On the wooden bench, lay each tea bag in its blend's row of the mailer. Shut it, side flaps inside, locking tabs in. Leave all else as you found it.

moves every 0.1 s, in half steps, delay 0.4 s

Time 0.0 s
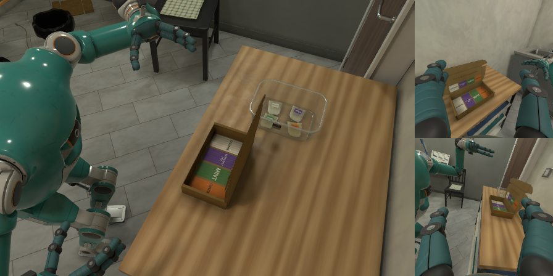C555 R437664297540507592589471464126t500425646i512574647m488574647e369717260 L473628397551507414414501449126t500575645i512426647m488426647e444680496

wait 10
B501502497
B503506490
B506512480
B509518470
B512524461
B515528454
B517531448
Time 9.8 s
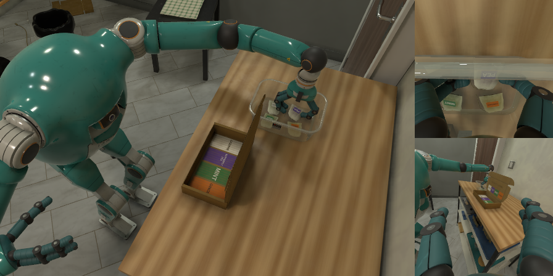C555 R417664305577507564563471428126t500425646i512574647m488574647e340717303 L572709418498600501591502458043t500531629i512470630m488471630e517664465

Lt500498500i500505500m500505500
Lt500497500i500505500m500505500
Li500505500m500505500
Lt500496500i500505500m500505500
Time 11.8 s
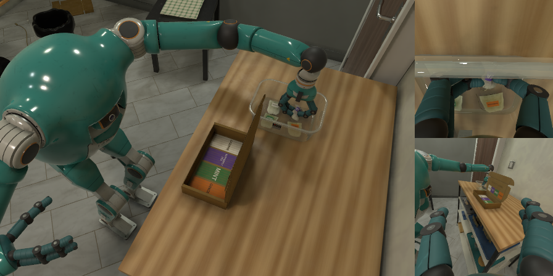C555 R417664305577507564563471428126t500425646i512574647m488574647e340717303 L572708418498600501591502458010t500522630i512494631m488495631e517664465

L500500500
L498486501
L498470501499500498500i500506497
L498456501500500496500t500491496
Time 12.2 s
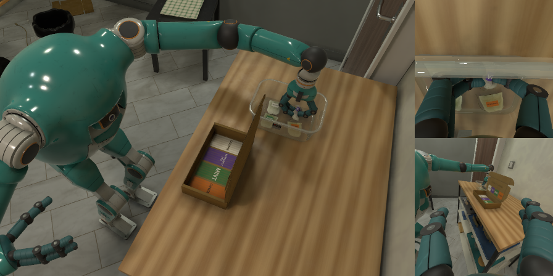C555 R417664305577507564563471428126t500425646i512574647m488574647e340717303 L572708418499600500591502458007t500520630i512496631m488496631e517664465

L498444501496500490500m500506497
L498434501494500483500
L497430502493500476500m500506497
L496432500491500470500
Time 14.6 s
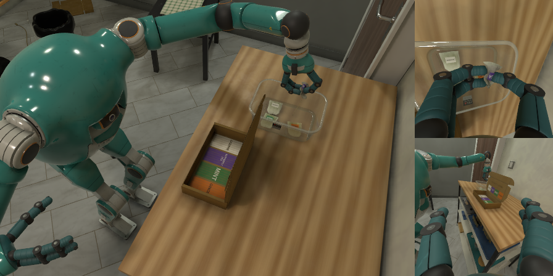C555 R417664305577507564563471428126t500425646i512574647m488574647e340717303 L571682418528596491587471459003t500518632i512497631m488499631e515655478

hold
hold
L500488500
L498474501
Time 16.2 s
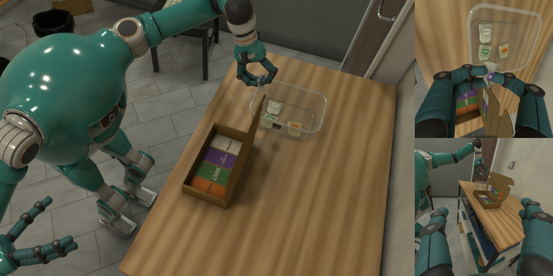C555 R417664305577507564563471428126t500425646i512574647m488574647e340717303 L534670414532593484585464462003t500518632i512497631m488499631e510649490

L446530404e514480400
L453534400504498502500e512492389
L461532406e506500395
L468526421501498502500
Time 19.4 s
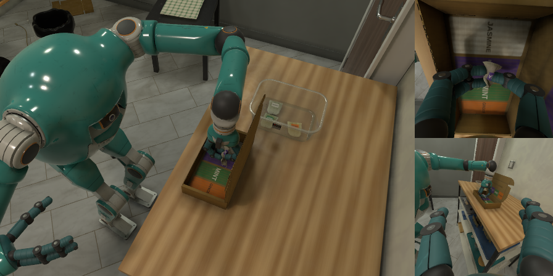C555 R418664305577507564563471428126t500425646i512574647m488574647e340717303 L510705372500600501592501461004t500518632i512496631m488497630e516657445

Li500499500m500499500
Li500501500
hold
Lm500501500
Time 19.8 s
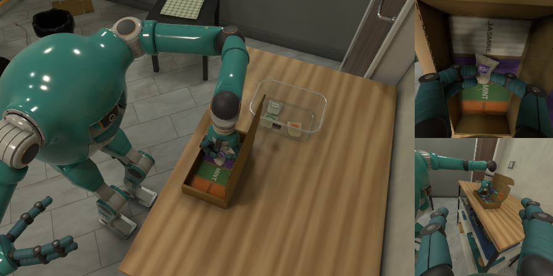C555 R417664305577507564563471428126t500425646i512574647m488574647e340717303 L510705372500600500592500461020t500519629i512481630m488481630e516657445

hold
hold
L497492499t500507500i500493500m500493500
L494484501499500498500
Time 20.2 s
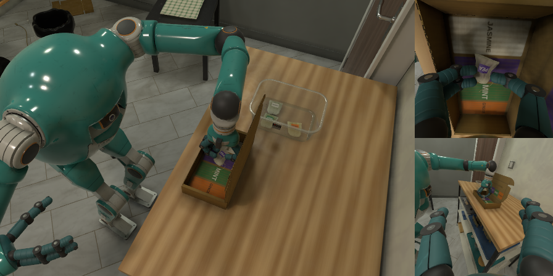C555 R417664305577507564563471428126t500425646i512574647m488574647e340717303 L510705372500600500592500461020t500519629i512482630m488481630e516657445

L492478502
L492474502498500497500
L489460505494500487500
L484446505490500476500
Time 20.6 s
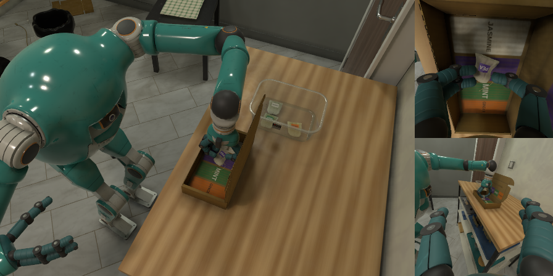C555 R418664305577507564563471428126t500425646i512574647m488574647e340717303 L509704372500600500592500461026t500522630i512479631m488479630e516657445

L481430511487500468500
L484424519485500464500
L504432537487500471500
L527448556493498481500e496468563
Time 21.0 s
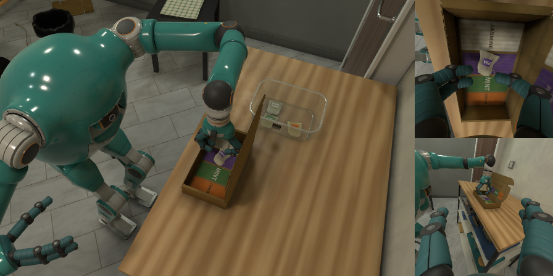C555 R418664305577507564563471428126t500425646i512574647m488574647e340717303 L507696373507600497592492461034t500526629i512475631m488475630e515653446

L550462575496498490500e496480589
L565468591498498497500
L573470601497496499500
L577468603
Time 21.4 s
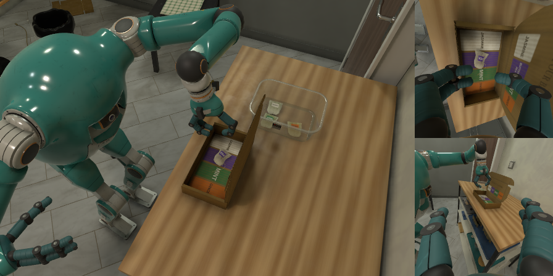C555 R417664305577507564563471428126t500425646i512574647m488574647e340717303 L507681378530595487587467464034t500526629i512475631m488475630e514644453

L582474600500496500500
L588478594t500495500i500504500m500504500
L589488577501496502500i500505500m500505500e478500556
L589502558504496502500t500498500i500502500m500502500
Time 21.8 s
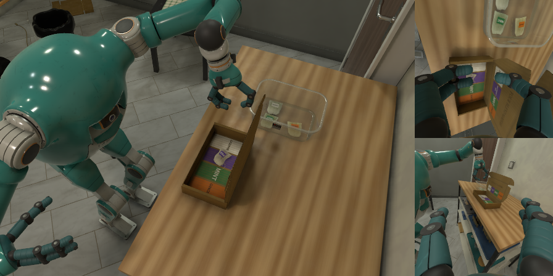C555 R417664305577507564563471428126t500425646i512574647m488574647e340717303 L522674398533593485587464466034t500526629i512475631m488475630e513641475

L596518538506496506500t500499499i500501499
L595532524507496507500t500499500i500502500m500502500
L568540512506498506500t500501500i500501500m500501500
L536544506t500498499i500503499m500504499
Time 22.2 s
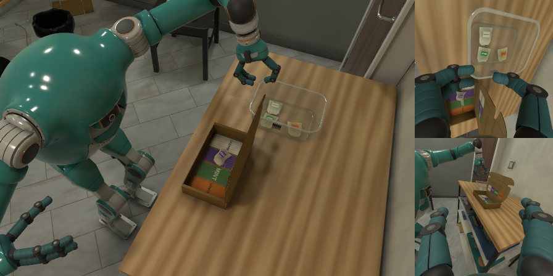C555 R417664305577507564563471428126t500425646i512574647m488574647e340717303 L541670417532594486588465469027t500522629i512478631m488478630e507642492

L514536501t500499500i500501500m500501500
L503524501t500497499i500502499m500502499
L500512500t500500501i500499501m500499501
Li500499501
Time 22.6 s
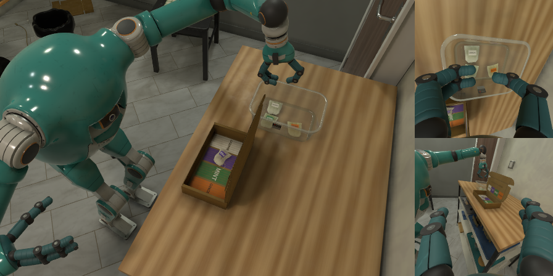C555 R418664305577507564563471428126t500425646i512574647m488574647e340717303 L558677422527596491590471469026t500522629i512479630m488479630e509645490

hold
hold
L500506500500500504500
L502516499504502510500
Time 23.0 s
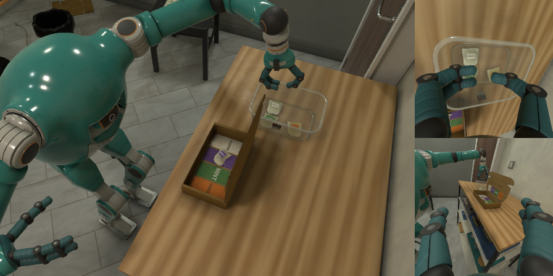C555 R417664305577507564563471428126t500425646i512574647m488574647e340717303 L559682422528596491590471469023t500520629i512480630m488480630e509647491

L503534498506504517500
L503548498508504525500
L503560498510502527500
L503566498508502525500
L503564498506502522500
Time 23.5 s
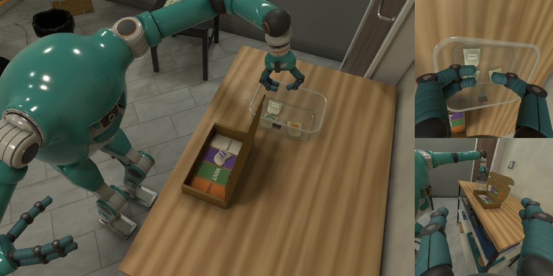C555 R417664305577507564563471428126t500425646i512574647m488574647e340717303 L559684422523597493591476467024t500521630i512480631m488480631e510648490

L502556499505500516500
L500546500502500508500
L502532499
L504516500
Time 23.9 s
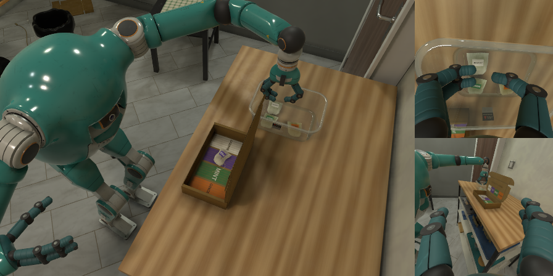C555 R418664305577507564563471428126t500425646i512574647m488574647e340717303 L559698422504600499593496465024t500521630i512480631m488480631e513653483

L510506496
L516502492
L522500489t500504500i500496500m500496500
L518494491t500512501i500487500m500487500
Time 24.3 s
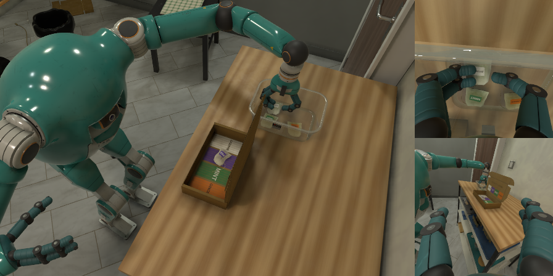C555 R417664305577507564563471428126t500425646i512574647m488574647e340717303 L559707422498600500593502464024t500521630i512480631m488480631e515657480

L510486496i500485500m500486499
L501486502i500489500m500491500
L493490504i500498500m500498500
L490496504i500502500m500501500
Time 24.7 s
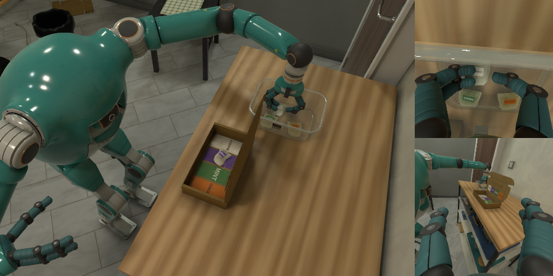C555 R417664305577507564563471428126t500425646i512574647m488574647e340717303 L563707420498600500593502464028t500523630i512478630m488478631e515658477

L490500504t500500499
L490502504m500501500e497492511
L490506504
L495510503
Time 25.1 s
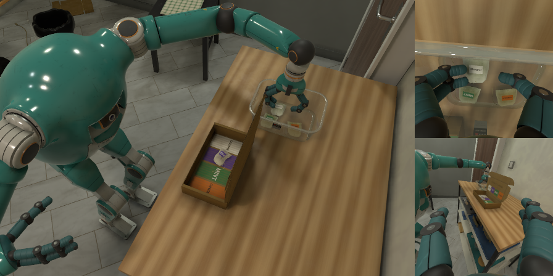C555 R417664305577507564563471428126t500425646i512574647m488574647e340717303 L563704421499600500593501464049t500533630i512466631m488467631e515657476

L498516501
L500520500
L500520500
L500512500
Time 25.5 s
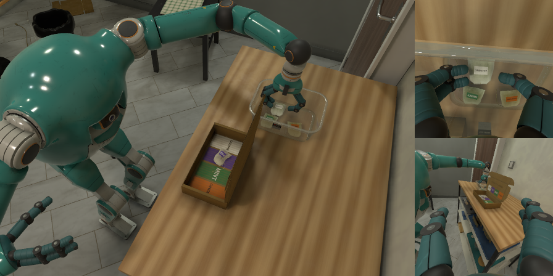C555 R417664305577507564563471428126t500425646i512574647m488574647e340717303 L561705421499600500593501464047t500533630i512468631m488468631e515656479

hold
L500506500501500502500t500497500i500504500m500504500
Lt500496500i500505500m500505500
Lt500495500m500505500
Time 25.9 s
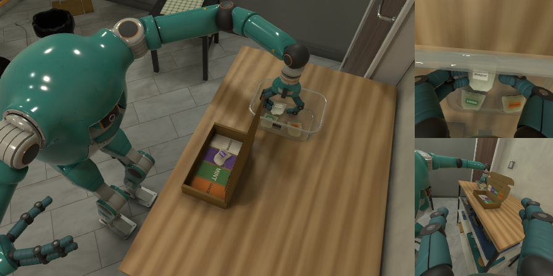C555 R417664305577507564563471428126t500425646i512574647m488574647e340717303 L561708421499600500593501464047t500533629i512468630m488468630e515657479

Lt500494500i500505500m500505500
Li500505500m500505500
Lt500497501
Lt500498501i500504501m500505501
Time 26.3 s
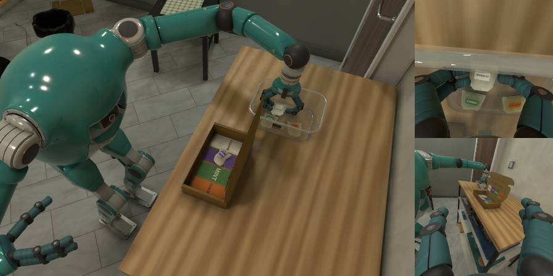C555 R417664305577507564563471428126t500425646i512574647m488574647e340717303 L560708421498600500593502464041t500530629i512472630m488472630e515657479

Lt500498501i500504501
Lt500497500i500505500m500505500
Lt500496500i500505500m500505500
Lt500496500i500505500m500505500
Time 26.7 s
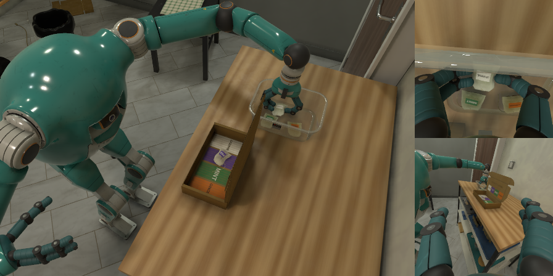C555 R417664305577507564563471428126t500425646i512574647m488574647e340717303 L560708421498600500593502464032t500525629i512476630m488477630e515657479

Lt500496500i500505500m500505500
Lt500496500i500505500m500505500
Lt500496500i500505500m500505500
Lt500496500i500505500m500505500
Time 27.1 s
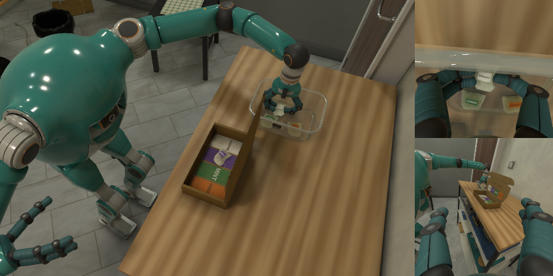C555 R417664305577507564563471428126t500425646i512574647m488574647e340717303 L560708421498600500593502464025t500523629i512480631m488481631e515657479

Lt500496500i500505500m500506500
Lt500495500i500505500m500506500
Li500505500m500506500
Lt500495500i500506500m500506500
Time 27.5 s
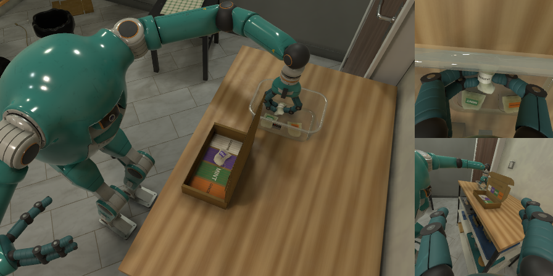C555 R417664305577507564563471428126t500425646i512574647m488574647e340717303 L560708421498600500593502464018t500520629i512485631m488486631e515657479

Lt500500499m500506500
Li500506499m500506499
Lt500501500i500506499m500506499
Li500506499m500506499
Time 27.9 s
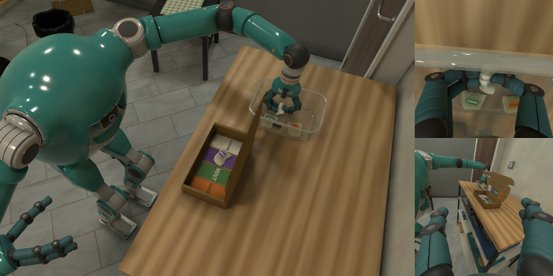C555 R417664305577507564563471428126t500425646i512574647m488574647e340717303 L560708421498600500593502464010t500517630i512489631m488491631e515657479

hold
Li500506500
Lt500497499i500501499m500501499
Lt500494498i500503498m500503498
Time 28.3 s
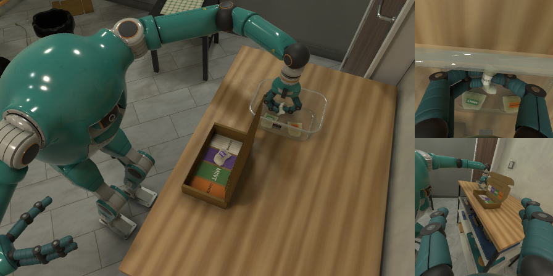C555 R417664305577507564563471428126t500425646i512574647m488574647e340717303 L560708421498600500593502464007t500518629i512493631m488495631e515657479

Lt500491497i500504497m500505497
Li500505497m500506497
L501492502
L503478501
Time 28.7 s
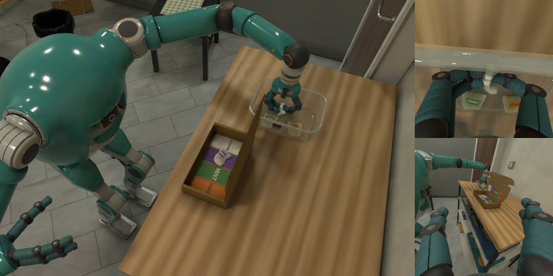C555 R417664305577507564563471428126t500425646i512574647m488574647e340717303 L560708421498600500593502464005t500518629i512495631m488496631e515657479

L500460500500500496500t500494498
L497448499498500492500i500505498m500506497
L498438501495500484500
L498432501494500478500
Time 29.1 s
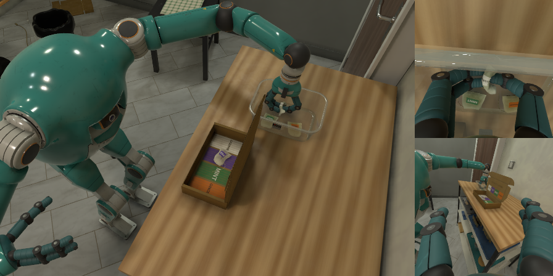C555 R418664305577507564563471428126t500425646i512574647m488574647e340717303 L561707422498600500593502464001t500515629i512495630m488497631e515657479

L496430500492500472500i500506497
L496436500491500470500
L497454502493500476500
L498472501495500484500
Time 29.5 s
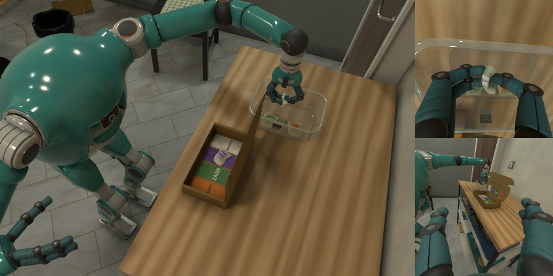C555 R418664305577507564563471428126t500425646i512574647m488574647e340717303 L561695421507600498593493464001t500514629i512495631m488497631e514653481

L500486500498500492500
hold
hold
hold
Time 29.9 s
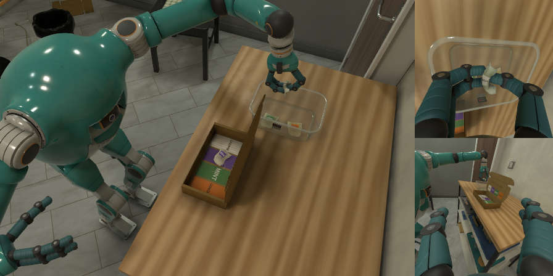C555 R417664305577507564563471428126t500425646i512574647m488574647e340717303 L560683421526596492590473465001t500514629i512496631m488497631e511648488

Li500506497
hold
hold
L500488500
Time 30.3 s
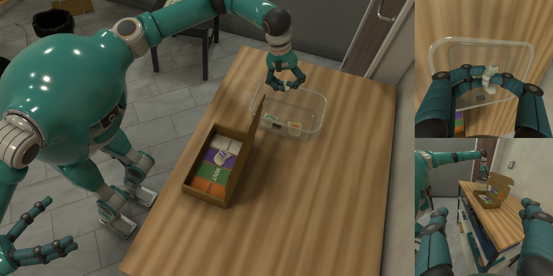C555 R417664305577507564563471428126t500425646i512574647m488574647e340717303 L560682421528596492589471466001t500514629i512496631m488497631e510647489

L497474499
L482462497499500498500
L462458495498500497500
L431460491496502493500
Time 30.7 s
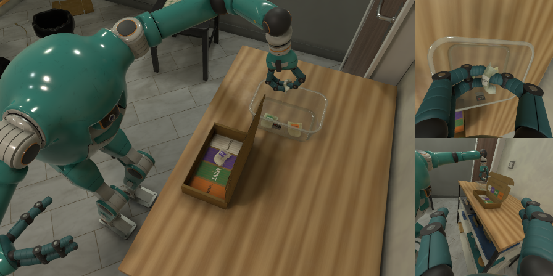C555 R417664305577507564563471428126t500425646i512574647m488574647e340717303 L560682421528596492589471466001t500514629i512496631m488497631e510647489

L407470482493502493500
L403484468494502494500e490482511
L408498453496502498500
L410514433
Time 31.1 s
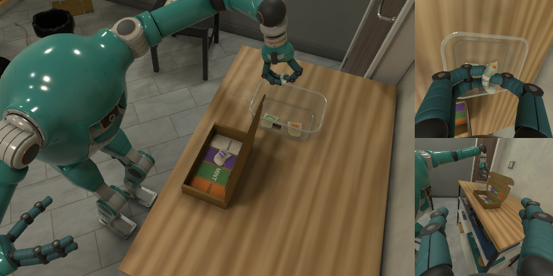C555 R418664305577507564563471428126t500425646i512574647m488574647e340717303 L555674421530595490589469466001t500514629i512496631m488497631e509645490

L410526419501502502500
L414532410
L420534408501502502500
L434538419501502506500e517502412
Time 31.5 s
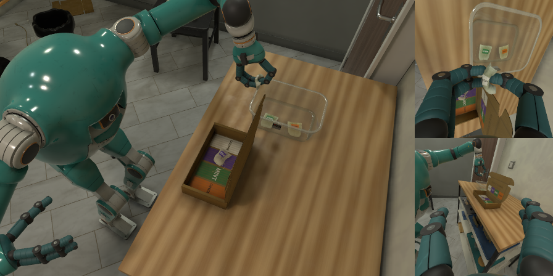C555 R417664305577507564563471428126t500425646i512574647m488574647e340717303 L534671412534593486587463466001t500514629i512496631m488497631e508642492

L449540433505502511500
L474548453508502521500
L497560472511502529500
L516564488514500534500
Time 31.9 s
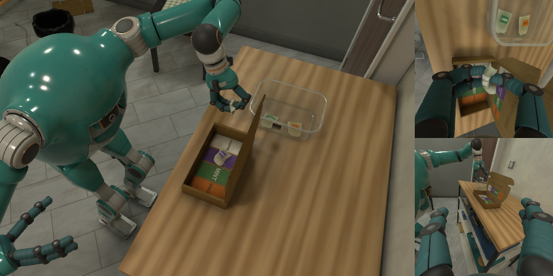C555 R417664305577507564563471428126t500425646i512574647m488574647e340717303 L516678393533594487587465464001t500514629i512496631m488497631e513642474

L524564497514500534500
L521556499508500525500
L513548499504500514500
L509540499
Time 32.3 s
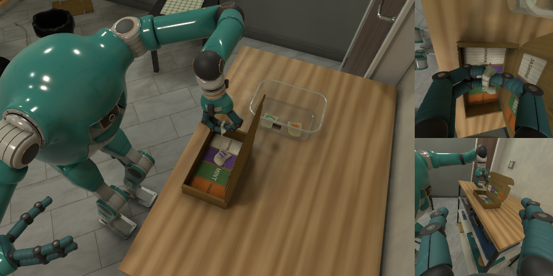C555 R417664305577507564563471428126t500425646i512574647m488574647e340717303 L511690384516598493591483462001t500514629i512496631m488497631e515646460

L506532499
L502520499500500500500t500496498i500501498m500501498
Lt500501500i500492499m500492499
Lt500504500i500487499m500486499
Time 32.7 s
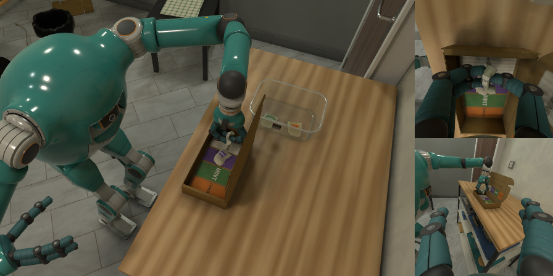C555 R418664305577507564563471428126t500425646i512574647m488574647e340717303 L514701384500600500592500461001t500514629i512496631m488497631e517654458

Lt500505500i500488499m500487499
Lt500504500i500491499m500490499
Lm500493500
Li500497500m500498500
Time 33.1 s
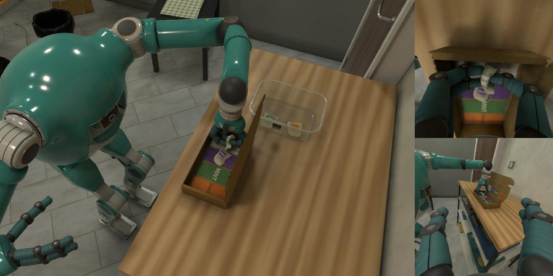C555 R417664305577507564563471428126t500425646i512574647m488574647e340717303 L515705384500600500592500461007t500515629i512491631m488492631e517656458

Li500500501m500501500
Lt500499500i500502500m500502500
Li500503500
hold
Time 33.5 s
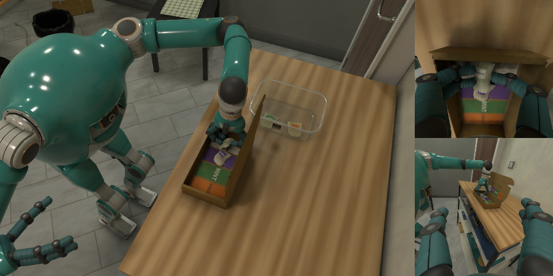C555 R417664305577507564563471428126t500425646i512574647m488574647e340717303 L515705384500600500592500461023t500520629i512480630m488480630e517656458

hold
L500492500t500507500i500493500m500494500
L497484502
L495478503
L492474502500500496500i500498500
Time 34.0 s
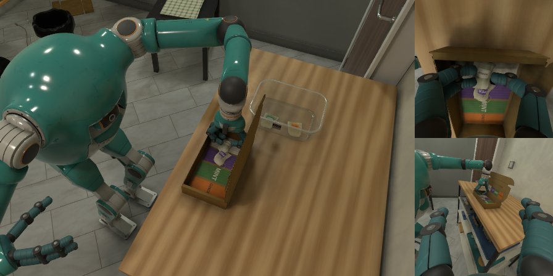C555 R417664305577507564563471428126t500425646i512574647m488574647e340717303 L515705384500600500592500461021t500520629i512482630m488481630e517656458

L487460501493500485500
L479446501490500476500
L480430505487500468500
L484424512485500464500e488448519
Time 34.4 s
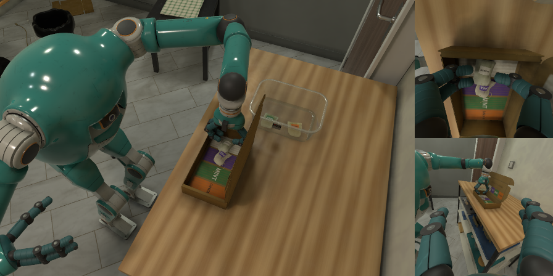C555 R417664305577507564563471428126t500425646i512574647m488574647e340717303 L514701384500600500592500461033t500526629i512475630m488476630e517655458

L503430528487500471500
L528444549491498482500
L553456571496496490500
L571462585498496497500
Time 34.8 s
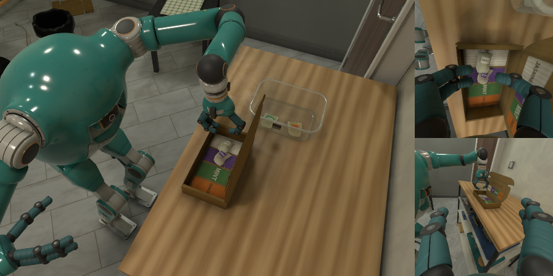C555 R417664305577507564563471428126t500425646i512574647m488574647e340717303 L511688385520598491590478462034t500527629i512475630m488475630e516648460

L583466585497496499500
L587470578t500494500i500504500m500504500
L590478555500496500500i500505500m500505500
L593488530499496503500t500498500i500501500m500501500e496502512
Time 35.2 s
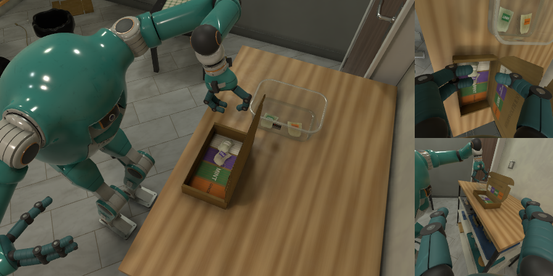C555 R417664305577507564563471428126t500425646i512574647m488574647e340717303 L519676397533593486587464466034t500527629i512475630m488475630e513642473

L596500500500496504500t500498499i500501499m500501499e507502481
L597508478500496504500t500502500i500501500m500500501
L600518457501496506500t500500499i500502500m500502500
L600528448501498506500t500497499i500504499m500504499
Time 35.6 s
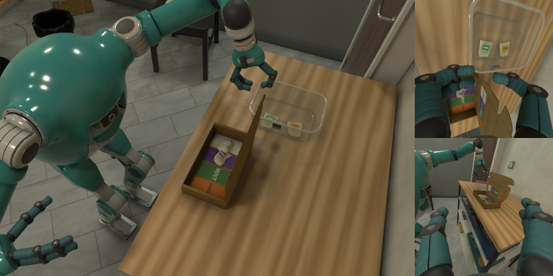C555 R417664305577507564563471428126t500425646i512574647m488574647e340717303 L538670411532594486588465468026t500522629i512478630m488479630e509643489

L571538459502498503500t500499500i500500501m500501499
L536542478t500497500i500501500m500502500
L514536492t500501502i500499501m500499501
L505524497t500501501
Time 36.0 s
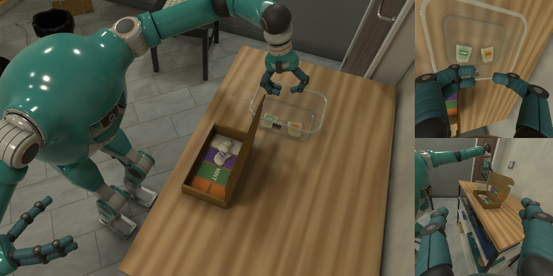C555 R417664305577507564563471428126t500425646i512574647m488574647e340717303 L560673406527595487591470471026t500522628i512480630m488479630e512644479

L501514497t500501501
L499504498
hold
hold
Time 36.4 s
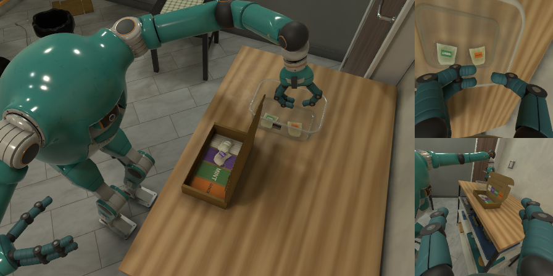C555 R417664305577507564563471428126t500425646i512574647m488574647e340717303 L567681402526596488591471471023t500520629i512480630m488481630e515647470

hold
L500508500501500506500
L499518498505500511500
L502534496508500516500
L502550496510500524500
